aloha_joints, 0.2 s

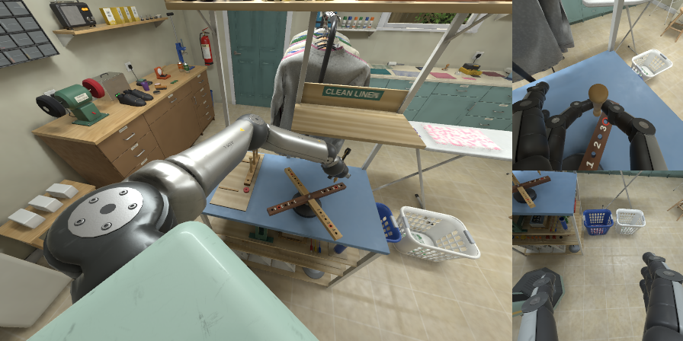R joints 72 135 -85 118 -38 31 146, 308 -574 1181, 63 27 -73, 49 -86 11, 126, tips 0 -75 145, 23 74 147, 0 74 147, -23 74 147. L joints 83 22 -111 66 -28 -28 -149, 815 137 1015, 74 -4 -67, -9 -99 -5, 8, tips 0 13 144, 23 -78 145, 0 -12 146, -23 -82 144. Torso joints 886. Base. Head 42 46. Camera 114 52 1614, 52 47 -72, 67 -74 0
[1.444, 0.382, -1.937, 1.152, -0.484, -0.488, -2.604, 0.06, 0.000, 0.013, 0.144, 0.023, -0.078, 0.145, 0.000, -0.012, 0.146, -0.023, -0.082, 0.144, 1.250, 2.348, -1.485, 2.060, -0.662, 0.535, 2.548, 1.00, 0.000, -0.075, 0.145, 0.023, 0.074, 0.147, 0.000, 0.074, 0.147, -0.023, 0.074, 0.147, 0.886, 0.000, 0.000, 0.000, 0.733, 0.799]

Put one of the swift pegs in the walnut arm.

[1.440, 0.376, -1.935, 1.173, -0.491, -0.513, -2.591, 0.00, 0.000, -0.002, 0.138, 0.023, -0.078, 0.145, 0.000, 0.012, 0.134, -0.023, -0.082, 0.144, 1.250, 2.348, -1.485, 2.060, -0.662, 0.536, 2.547, 1.00, 0.000, -0.075, 0.145, 0.023, 0.074, 0.147, 0.000, 0.074, 0.147, -0.023, 0.074, 0.147, 0.886, 0.000, 0.000, 0.000, 0.732, 0.800]
